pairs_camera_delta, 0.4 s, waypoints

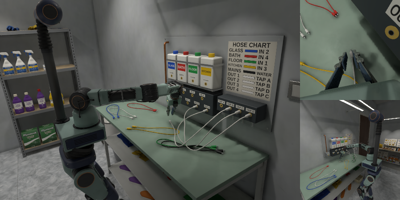R 158 98 1598, -8 67 74, 96 -13 23, 23. Base. Camera 700, -6 -95 -32

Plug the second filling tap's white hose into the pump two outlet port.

position x=+1 y=+12 z=+4 rotation rx=-0.1 ry=+0.0 rz=-0.2 | base forward=+0 left=+0 turn_left=+0.0
